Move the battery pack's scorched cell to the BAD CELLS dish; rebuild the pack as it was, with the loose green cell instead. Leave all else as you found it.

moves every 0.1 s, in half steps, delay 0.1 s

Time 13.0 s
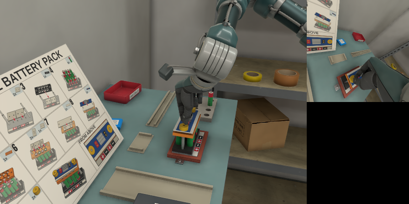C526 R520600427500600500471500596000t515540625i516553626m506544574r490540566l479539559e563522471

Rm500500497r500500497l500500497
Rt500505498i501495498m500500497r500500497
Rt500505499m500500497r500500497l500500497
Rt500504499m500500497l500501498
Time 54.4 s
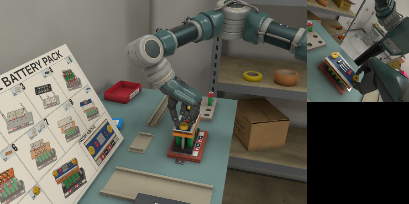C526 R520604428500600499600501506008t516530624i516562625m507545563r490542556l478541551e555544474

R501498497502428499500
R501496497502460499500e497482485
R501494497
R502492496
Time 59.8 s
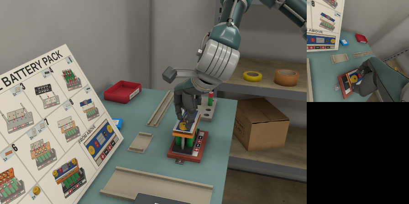C526 R520602428500600500468500595020t516523624i515571626m506544574r490540566l479539560e565514467

R501500497502504499500
R501500497
hold
hold
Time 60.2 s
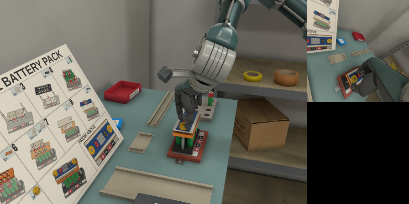C526 R520602428500600500472500596020t516523624i515571626m506544574r490540566l479539560e564514466

R501508497t500502500i500497500
R501514497t500505500i500494500
R501512497
R502506499t500504500i500494500
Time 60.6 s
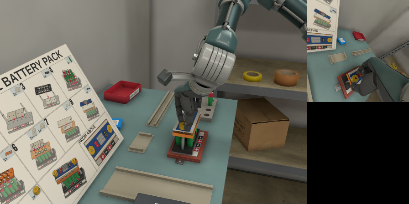C526 R520604428500600500471500596015t516526624i515567626m506543574r490540566l479539560e563515465

Rt499504500i500494500
R501500497500496500500t499504500i500494500
R501498497500476500500t499500500i500497499e512494511
R501498497500452500500t501505498i501493497m500500499r500500499l500500499
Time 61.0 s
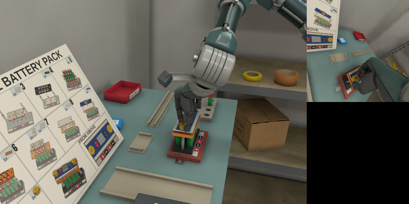C526 R520604428500600500469500595010t515529625i515563626m506543574r490540566l479539560e563515466

R503500498500420500500t501511497i502488496m500500497r500500497l500500497
R502500496500396500500t501514496i502485496e562508579
R502498496499382498500m500500497r500500497l501500497e580516591
R502500496499382498500i502486495m500500497r500500497l501501497
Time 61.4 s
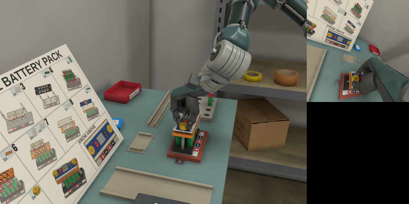C526 R520604428501600500415500553008t516530624i515562626m506544571r490540563l479539557e575516480

R502500496500386500500m500500497e585534585
R503502498500392500500m500500497r500500497l500500498
R503500498500406500500m500500497l500500498e561508538
R503500498499422498500m500500497r500501497l500500498
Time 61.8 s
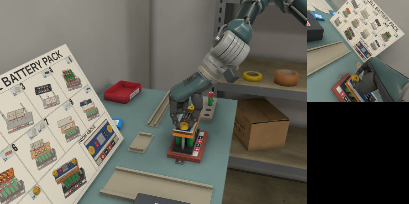C526 R520604428500600501401500489008t516530624i515562625m506544568r490540560l479540554e587521491

R503500498499434498500
R502502499497438499500m500500497r500501498l500501498e518536527
R502502499497438499500e509570539
R502502499499436498500e500594543
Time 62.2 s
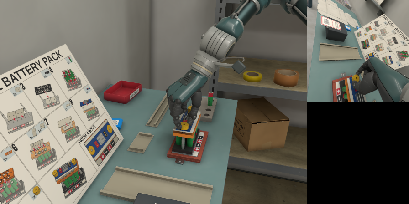C526 R520604428500600500420500440008t516531624i515562625m506544564r490541557l478541551e594526497

R501502497501434497500m500501499r499501499l500501499e489598534
R502502496499428498500e483602525
R503502498499414498500e466602510
R502502499499398498500
